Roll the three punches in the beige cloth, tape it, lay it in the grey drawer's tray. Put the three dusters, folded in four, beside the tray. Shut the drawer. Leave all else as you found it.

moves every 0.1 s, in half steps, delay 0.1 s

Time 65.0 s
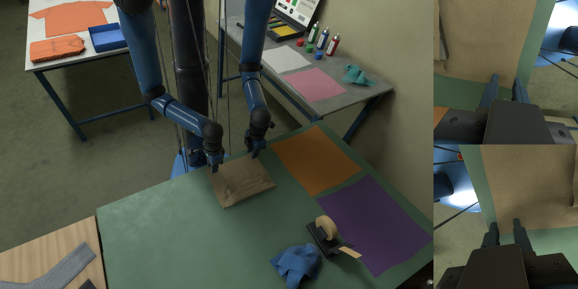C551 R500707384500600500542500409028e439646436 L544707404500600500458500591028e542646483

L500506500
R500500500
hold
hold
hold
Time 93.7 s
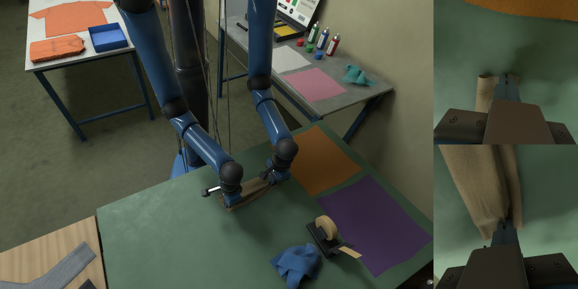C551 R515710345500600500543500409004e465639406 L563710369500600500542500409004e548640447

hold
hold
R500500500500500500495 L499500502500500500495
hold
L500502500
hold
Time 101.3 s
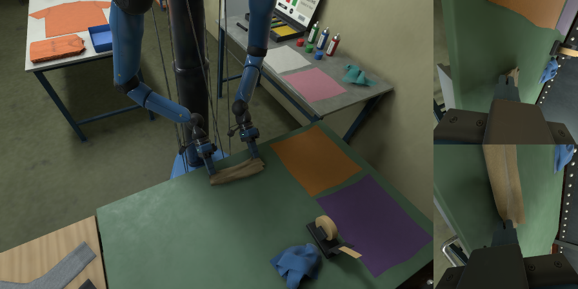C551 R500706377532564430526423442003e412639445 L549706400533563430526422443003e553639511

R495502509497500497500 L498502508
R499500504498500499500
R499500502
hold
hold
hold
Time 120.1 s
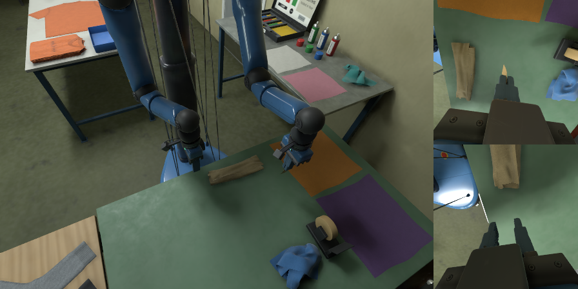C551 R482684373504600492543491410031e431646438 L566666360500600500539500408002e542627434

R504502501500500500497 L497498503499508497500
R511504497 L496502505499516497500
R518508496502500501500 L496504507499526496500
R525510496504500501491 L496504507497532495500
R527510494 L493504508498534493500
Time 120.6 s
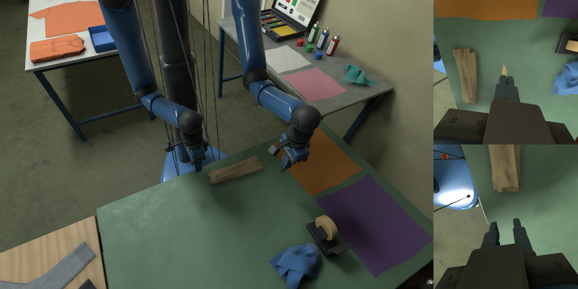C551 R485686372503600493542492410022e432645436 L565666361502600499525499403002e541628435

R525510496502500501497 L491504509498536493500
R525512496 L491504509498536493500
R525512496502500501497 L492504510497536495500
R525510496504500501500 L492502510497536495500
R527510494504500501496 L491504509498536493500
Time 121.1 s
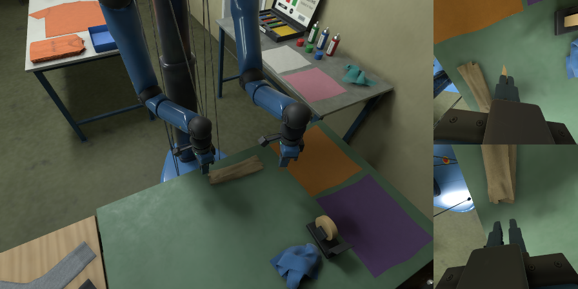C551 R492689371502600495543495410015e436645432 L563667364507600495491496401002e538631440

R527510494 L491504508498536493500
R525510494502502501500 L493504508497536495500
R525512496 L491502508497536495500
R525510496502500501496 L491504509498536493500
R525510496 L491504508496536492500
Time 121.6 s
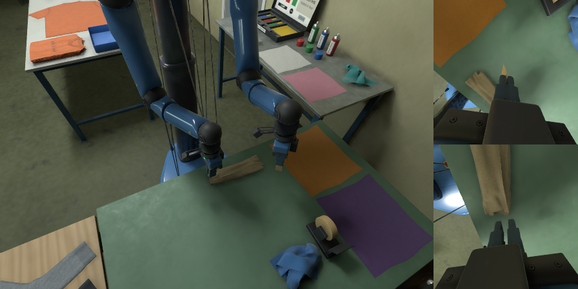C551 R499692369501600497542497409005e442643427 L560668366510599490457495410002e536635445

R525510494502500501495 L491504508497534495500
R525512496504500501500 L491502508497534495500
R527510496 L491504509498536493500
R520508496502500501500 L491504509498536493500
R514504496 L491504509498536493500
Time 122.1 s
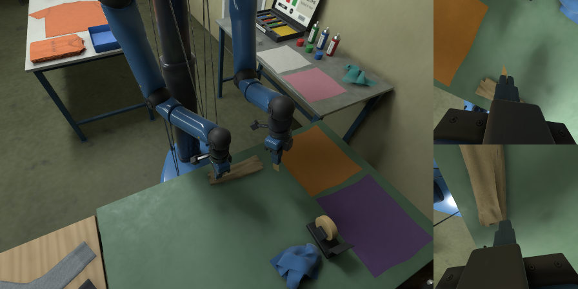C551 R506695368500600500542500409000e447641423 L558669368512598483429497429002e534638451

R506502500 L491504508497536495500
R502500501 L491502508497536495500
L491504509498534493500
L488506511497534491500
L485510512498534487500
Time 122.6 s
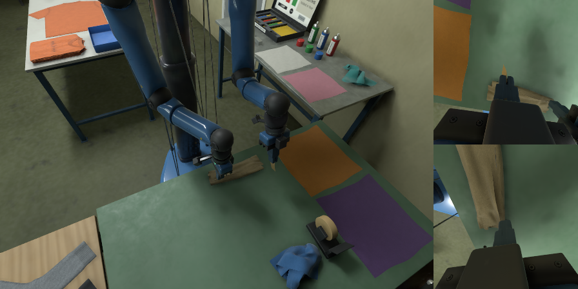C551 R507696367500600500542500409000e449641422 L555671371512597477410501457002e532640457

L485510512499532483500
L485512514499532483500
L485512514501532484500
L485512512501532484500
L485512512499532483500
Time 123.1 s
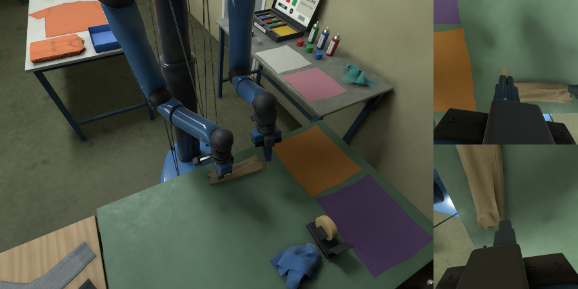C551 R507696367500600500542500409000e449641422 L551674374518594472402515487002e529643465

L485512514499532483500
L485512514499532483500
L485512512499532483500
L485512512499532485500
L485512512499532485500
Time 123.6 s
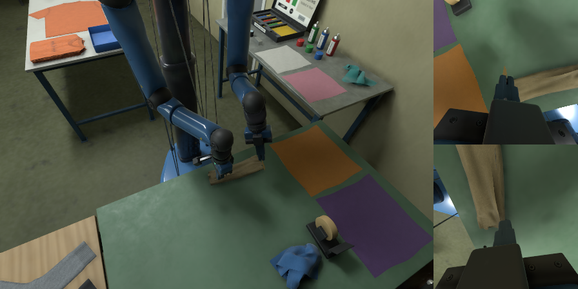C551 R507696367500600500542500409000e449641422 L547677378524591465406531516002e526645474

L483512513501534484500
L483512513501534484500
L484512511499532483500
L484512511499532483500
L484510511499532483500
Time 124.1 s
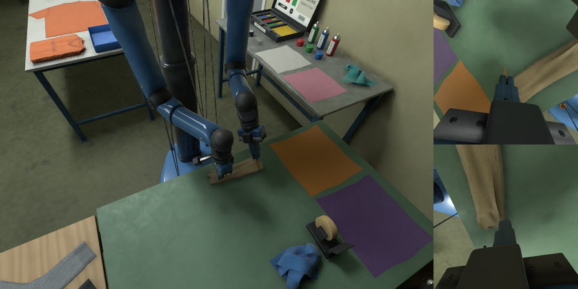C551 R507696367500600500542500409000e449641422 L543681381526587457422544544002e525646483

L483510513499532485500
L483512513499532485500
L484512511499532483500
L485514512497530482500
L488520511487520481500
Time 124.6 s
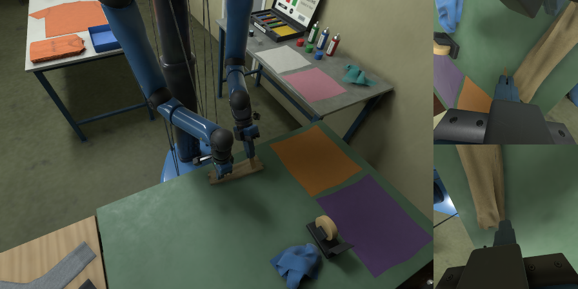C551 R507696367500600500542500409000e449641422 L538684384525582449446555564002e525646492

L489522509476510477500
L489524509472506478500
L489524509472506478500
L491524509472506478500
L489524509472506478500
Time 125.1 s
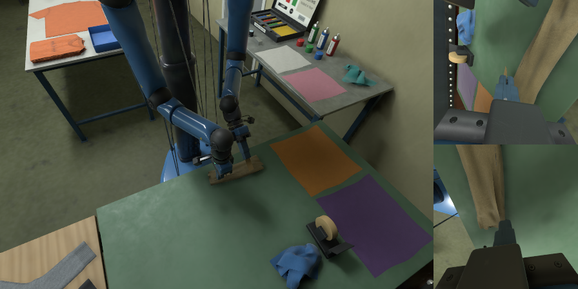C551 R507696367500600500542500409000e449641422 L535690387535563430466578553001e528644505

L489524509472506478500
L489520509472506478500
L491516508477506482500
L492510506483504488500
L495504503491502495500
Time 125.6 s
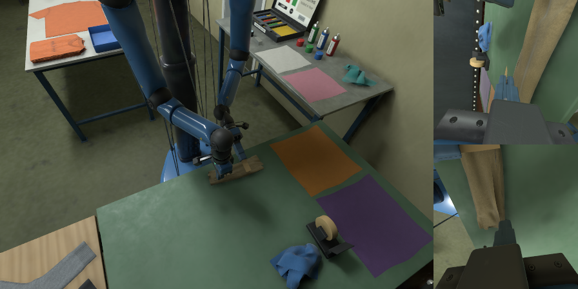C551 R507696367500600500542500409000e449641422 L532696389539537416484593534001e532643509

hold
hold
hold
hold
L501500498497500497500
L501504496495500496500
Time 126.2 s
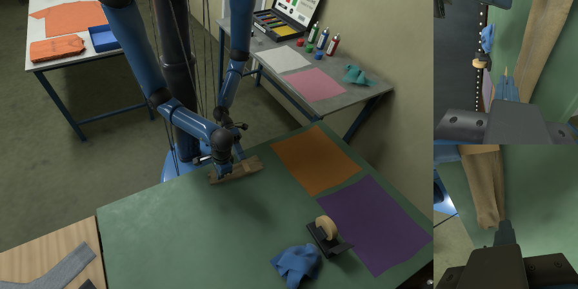C551 R507696367500600500542500409000e449641422 L532696389539534415486594531001e532643508

L502508494494500498500
L504510495496500499500
L503512499
L500512500
L500514500
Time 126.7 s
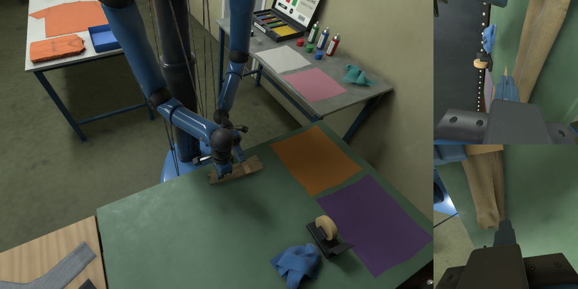C551 R507696367500600500542500409000e449641422 L533699388540531414487595528001e531644506

L500514500
L500512500
L500508500
hold
hold
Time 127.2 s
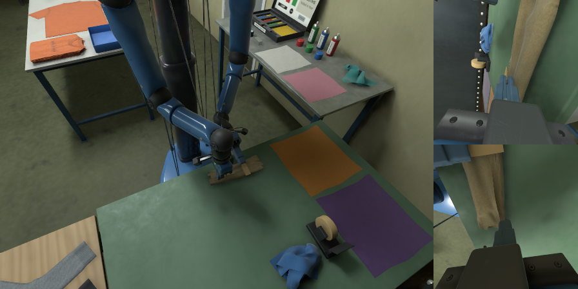C551 R507696367500600500542500409000e449641422 L533702388540531414487595528001e531644505

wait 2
R509500503
R520502509
R532504513
R539506517
R542506518
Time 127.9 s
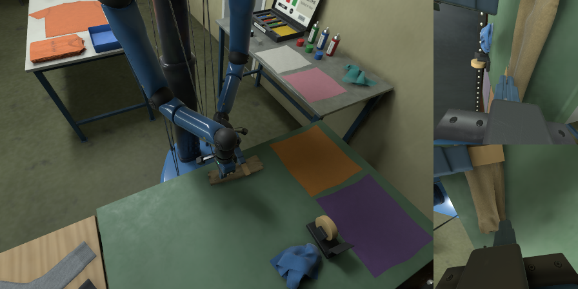C551 R511696369500600500542500409000e451640421 L533702388540531414487595528001e531644505

R544504519
R544504519
R542506518
R542506518
R542504518
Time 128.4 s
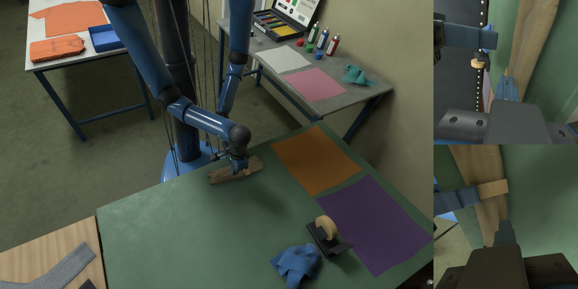C551 R523698374500600500542500409000e458637420 L533702388540531414487595528001e531644505

R542506518
R542508518
R536516518
R529524514
R516526510
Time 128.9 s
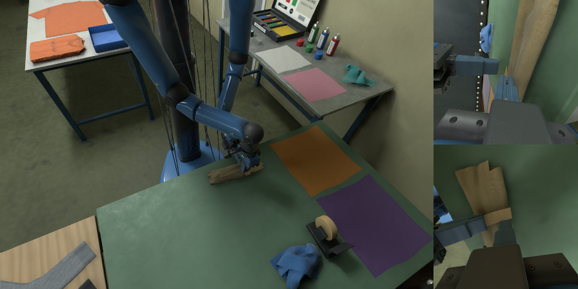C551 R535701379500600500542500409000e466634419 L533702388540531414487595528001e531644505

R505520504
R500512500
hold
hold
hold
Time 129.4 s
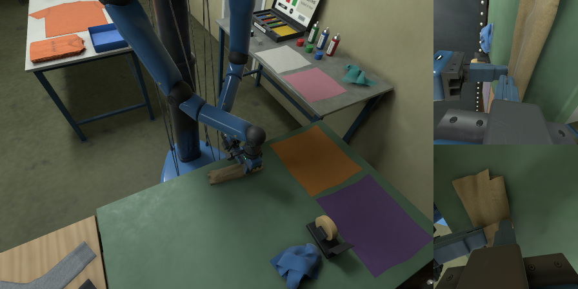C551 R537705380500600500542500409000e468632419 L533702388540531414487595528001e531644505

R497502501
R498506499
R500508500
R500506500
R500506500
R500506500
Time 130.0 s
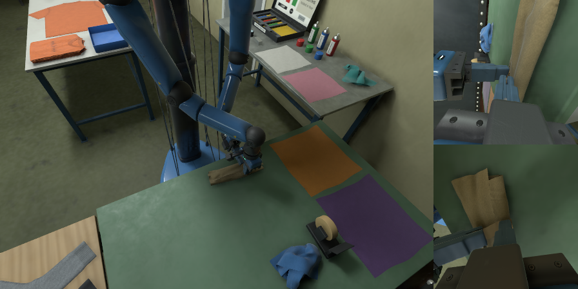C551 R537706380500600500542500409000e468632419 L533702388540531414487595528001e530644504

hold
hold
R500508500
hold
R500506500
hold
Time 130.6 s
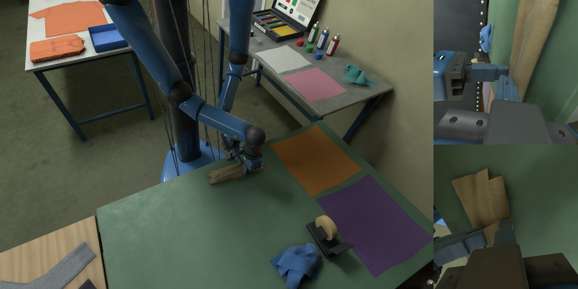C551 R537706380500600500542500409000e469632418 L533702388540531414487595528001e530644504

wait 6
L497496501500500500511
L497494501
hold
hold
L498498506
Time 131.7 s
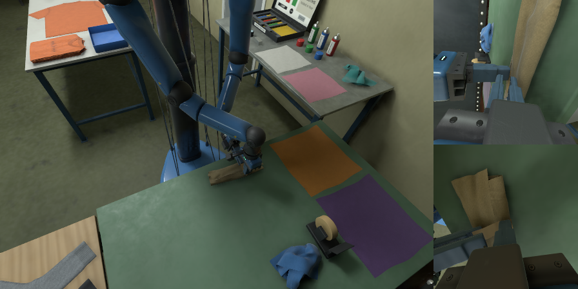C551 R537706380500600500542500409000e469632418 L533702388540531414487595528013e531644505

R500508500 L497500508
L496500511
L495500515
L492500516
L492498516
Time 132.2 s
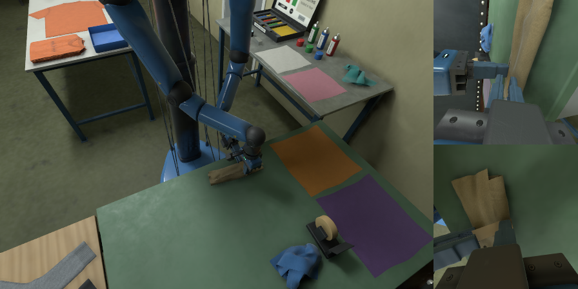C551 R537706380500600500542500409000e469632418 L531702391540531414487595528012e532643506

L492498516
L492496516
L493494515
L494494513
L496496511
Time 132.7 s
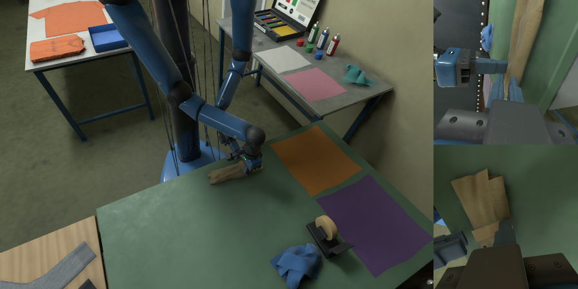C551 R537706380500600500542500409000e469632418 L529700396540531414487595528012e535643509

L497498508
L499498504
hold
R498510499 L501500498
hold
hold
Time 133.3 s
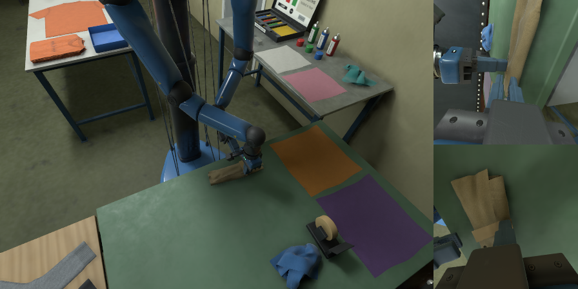C551 R537706380500600500542500409000e469632418 L528700398540531414487595528012e537642510

hold
L501502496
hold
hold
L501500498
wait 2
R498504499 L511492504504500501507
R497500501 L524482510509500505517
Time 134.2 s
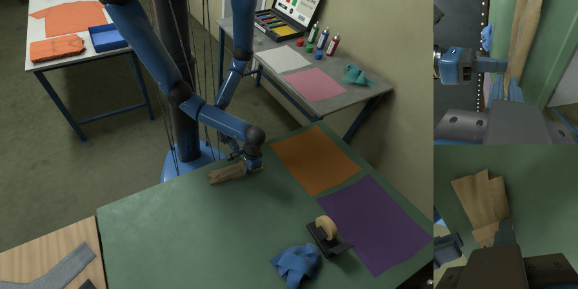C551 R537706380500600500542500409000e469632418 L528700397540531414487595528012e536642510

R496494505500502500500 L537474516516500508500
R495490509 L544470521520500509500
R493492515 L546476520521500511500
R492498518 L545486517523500512500
R492502516 L542492512526500511500
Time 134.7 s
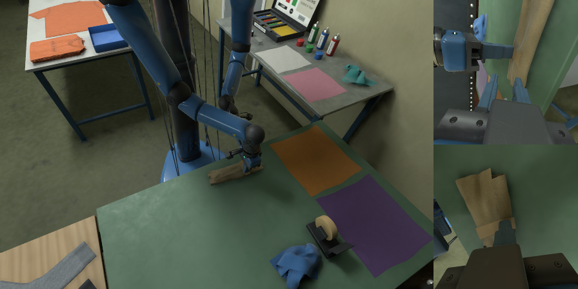C551 R536705382500600500541500409000e467634420 L538694401537547420480588542029e532639522

R494506511 L543494510526500511500
R496510505 L543496510525500513500
R499510502 L543496510525500513500
L542494512528500511500
L542494514528502511500
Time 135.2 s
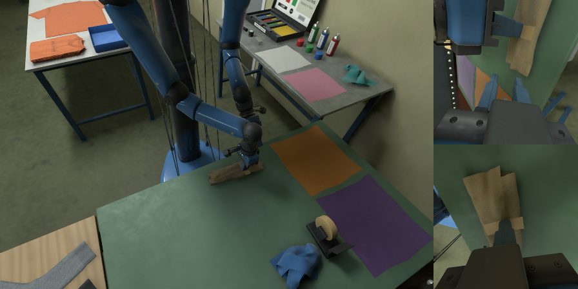C551 R534706384500600500541500409000e465635422 L550692404531568434471573562029e519639521

R500506500 L542494512525502513500
L540492511525500513500
L533494509522500510500
L525496506515500505500
L513498504508500503500
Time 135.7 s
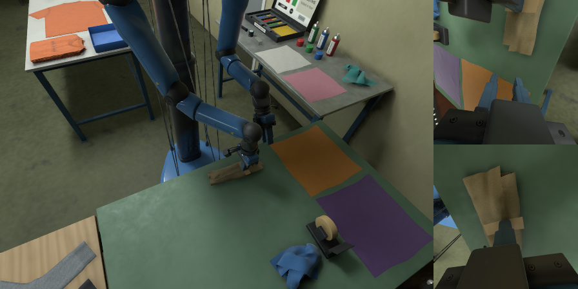C551 R534706384500600500541500409000e465635422 L561690408522585451465553577029e515643509

hold
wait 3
R500508500
hold
R499510502
hold
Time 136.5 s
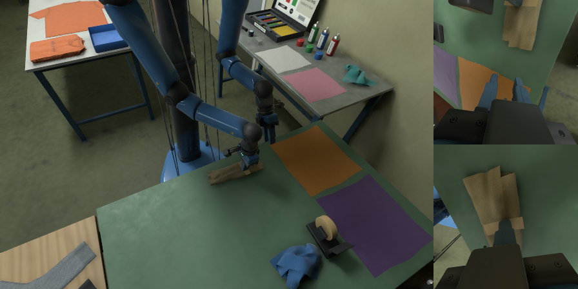C551 R535706384500600500541500409000e465635422 L563689408521586454464551578029e515643507

hold
R498510499
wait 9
R500500500
R499500502
R496498505499498502500
R494494513 L500500500
R492494516
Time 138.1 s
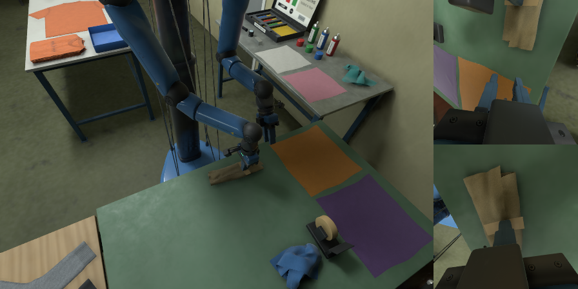C551 R534706385499600500542500409000e465635422 L563690408521586454464550579029e515643507

R492496518
R490502518
R494506513
R496508507
R499508502
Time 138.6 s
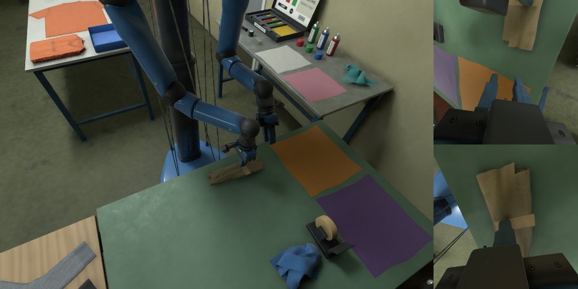C551 R532706389499600500542500409000e462637425 L563690408521586454464550578029e515643507

R499506502
hold
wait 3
R499508502
hold
R497510501
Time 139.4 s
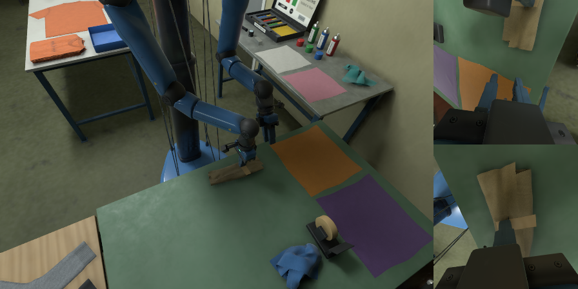C551 R532706389500600499542500409000e462637425 L563690408521586454464550578029e515643507

hold
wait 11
R500498500
R500498500502500501500
R503494492
R504490487
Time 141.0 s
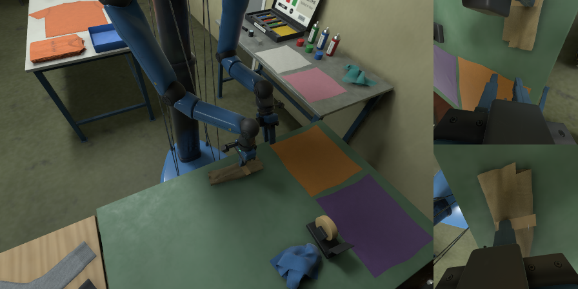C551 R532706389499600500542500409000e462637425 L563690408521586454464550578029e515643507

R508492482
R510498478
R512500477
R512500477
R513500475
